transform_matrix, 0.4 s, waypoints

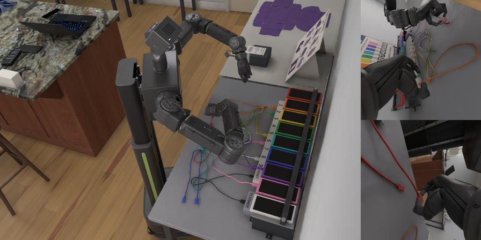R 275 31 50, 15 55 -82, -97 26 0, 6, tips 15 26 91, 15 50 92, 5 39 51, -9 36 46, -18 35 42. L 473 181 141, 34 -6 -94, 18 98 0, 15, tips 14 -20 91, 14 -59 92, 6 -37 62, -8 -34 56, -17 -33 50. Base. Camera 199 -1282 1370, -5 70 -71, 99 -4 -11
right matrix: -0.211 -0.966 0.146 0.275 -0.792 0.257 0.554 0.031 -0.573 0.002 -0.820 0.050; gripper: 0.006; thumb: 0.015 0.026 0.091; index: 0.015 0.050 0.092; middle: 0.005 0.039 0.051; ring: -0.009 0.036 0.046; little: -0.018 0.035 0.042
left matrix: -0.923 0.176 0.342 0.473 0.164 0.984 -0.062 0.181 -0.348 -0.001 -0.938 0.141; gripper: 0.015; thumb: 0.014 -0.020 0.091; index: 0.014 -0.059 0.092; middle: 0.006 -0.037 0.062; ring: -0.008 -0.034 0.056; little: -0.017 -0.033 0.050
base: 0.000 0.000 0.000

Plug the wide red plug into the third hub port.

right matrix: -0.511 -0.769 0.383 0.346 -0.616 0.639 0.461 0.020 -0.600 0.000 -0.800 0.073; gripper: 0.000; thumb: 0.016 0.038 0.084; index: 0.018 0.037 0.084; middle: 0.005 0.038 0.052; little: -0.018 0.035 0.043
left matrix: -0.923 0.176 0.342 0.473 0.164 0.984 -0.062 0.181 -0.348 -0.001 -0.937 0.141; index: 0.014 -0.059 0.091; ring: -0.008 -0.034 0.055; little: -0.018 -0.033 0.050
base: 0.000 0.000 -0.001
